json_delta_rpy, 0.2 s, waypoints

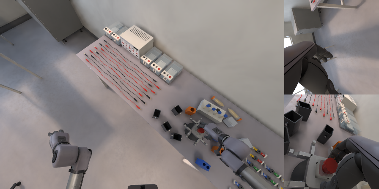R 239 -409 135, -1 -1 -100, 93 36 -2, 50, tips 15 13 124, 23 80 125, 5 76 126, -11 40 66, -27 38 60. L 189 449 262, -34 69 -63, -94 -21 27, 96, tips 15 12 123, 26 -105 124, 5 -106 125, -16 -106 122, -40 -102 103. Base. Camera 216 -2 917, 36 -1 -93, -3 -100 0

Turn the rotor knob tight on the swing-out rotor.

{"right": {"position": {"x": -0.3, "y": 0.0, "z": -0.2}, "grip": 0.47, "thumb": {"thumb_x": 0.0, "thumb_y": 5.1, "thumb_z": 0.0}, "index": {"index_x": -0.1, "index_y": -0.9, "index_z": 0.5}, "middle": {"middle_x": 0.0, "middle_y": -0.9, "middle_z": -0.6}, "ring": {"ring_x": -0.2, "ring_y": 0.0, "ring_z": 0.1}, "little": {"little_x": -0.2, "little_y": 0.1, "little_z": -0.1}}, "left": {"position": {"x": -0.2, "y": 0.1, "z": 0.0}}, "base": {"forward": -0.1, "left": -0.1, "turn_left": 0.0}}
